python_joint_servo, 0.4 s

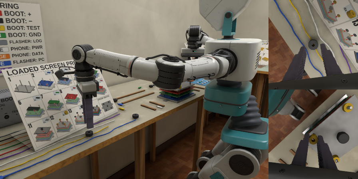R joints 104 25 -75 128 113 -98 -13, 261 -66 123, 0 0 -100, 87 49 0, 21. L joints 99 81 -89 72 -92 99 51, 408 609 57, 0 0 -100, 86 -51 0, 37. Torso joints 282. Base. Camera -136 1072 390, 56 -78 -28, -82 -58 -1
right.servo_j([1.818, 0.435, -1.308, 2.242, 1.977, -1.711, -0.223])
right.gripper.move(0.021)
left.servo_j([1.726, 1.413, -1.560, 1.262, -1.599, 1.731, 0.887])
left.gripper.move(0.037)
torso.move(0.282)
base.move(0.000, 0.000, 0.000)

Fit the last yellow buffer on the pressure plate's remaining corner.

right.servo_j([1.806, 0.436, -1.319, 2.241, 1.957, -1.707, -0.230])
right.gripper.move(0.016)
